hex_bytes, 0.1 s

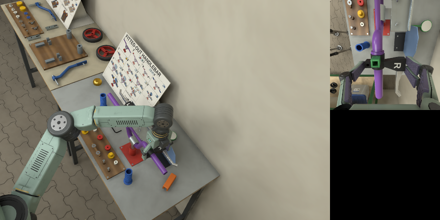R 106 1057 615, -1 100 -1, 82 1 57, 97. Base. Camera 1263, 11 78 62, 99 -14 0

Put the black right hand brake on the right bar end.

800800800800800800224800800800
